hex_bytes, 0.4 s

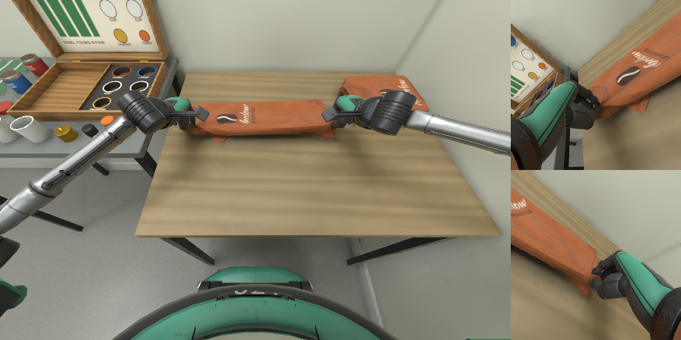R 232 412 413, 1 98 20, -1 -20 98, 0, tips 17 47 122, 22 60 126, 3 53 125, -12 50 122, -27 52 109. L -195 421 414, 0 99 17, 1 17 -99, 0, tips 16 -53 118, 21 -63 126, 3 -53 123, -12 -53 122, -27 -55 109. Base. Head 0 50. Camera 470, 0 85 53, 100 0 0

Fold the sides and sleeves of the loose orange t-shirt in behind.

7FE8017F87F2800801FFF80080080080080080080080080080080080080080080080680E7FD800800800FFF800800800800800800800800800800800800800800800800800800800800
